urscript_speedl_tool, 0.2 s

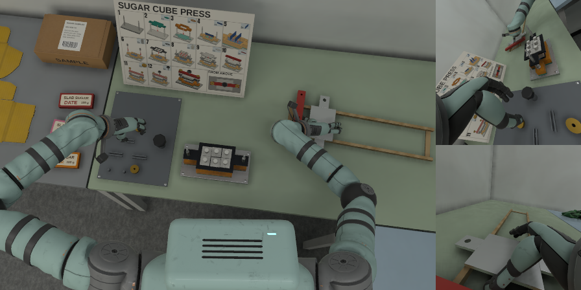R 348 1220 457, 32 77 55, 93 -17 -32, 81, tips 12 -17 100, 17 93 103, 3 96 102. L -250 1090 367, 0 100 0, -84 0 -54, 36, tips 13 -15 104, 20 -64 105, 5 -64 105. Base. Camera 1234, 0 96 29, 100 0 0

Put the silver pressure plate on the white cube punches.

speedl(in_tool([-0.005, -0.004, 0.003, 0.00, 0.00, 0.00]), a=5) # right
rq_move(0) # right
set_thumb([0.000, 0.000, 0.000]) # right
set_index([0.000, 0.000, 0.000]) # right
set_middle([0.000, 0.000, 0.000]) # right
speedl(in_tool([0.000, 0.000, 0.000, 0.00, 0.00, 0.00]), a=5) # left
rq_move(138) # left
set_thumb([0.000, 0.000, 0.000]) # left
set_index([0.000, 0.000, 0.000]) # left
set_middle([0.000, 0.000, 0.000]) # left
set_base([0.000, 0.000, 0.00])
